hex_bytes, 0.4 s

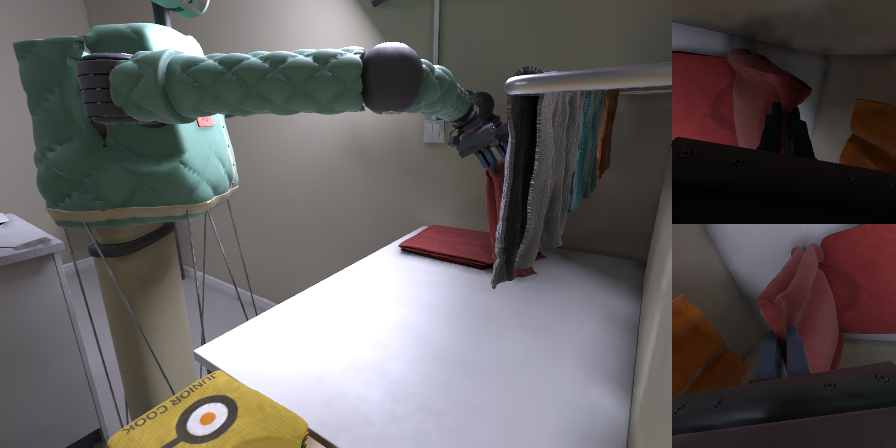R 448 181 1083, 49 86 -17, -61 47 63, 8. L 564 180 1226, 50 85 -17, 61 -48 -63, 7. Base. Camera 1285, -1 29 96, 100 4 0

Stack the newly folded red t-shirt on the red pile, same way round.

83DA787F789F807801F5F7BE5767F57648037E3F46800800800
